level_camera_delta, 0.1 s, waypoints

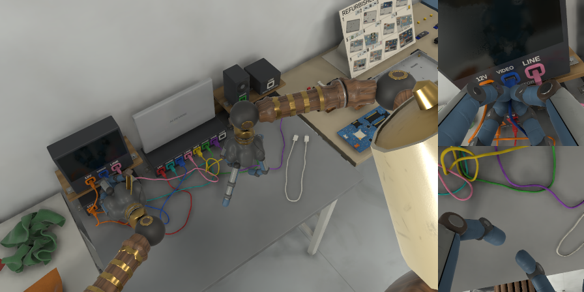R 33 1076 708, 0 100 0, 90 0 -44, 28, tips 0 -24 163, 145 0 159, 0 23 163, -146 0 158. L -401 1019 639, -61 30 74, 65 -35 68, 4, tips 0 10 176, 9 -3 176, -1 -14 178, -12 1 177. Base. Camera 1184, -4 80 60, 100 5 0

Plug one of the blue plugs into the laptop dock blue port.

R500500500501499501501t500500500i502500499m500500500r501500500 L498500502500500500496t500501501i498503500m501506497r504499498 B500499500
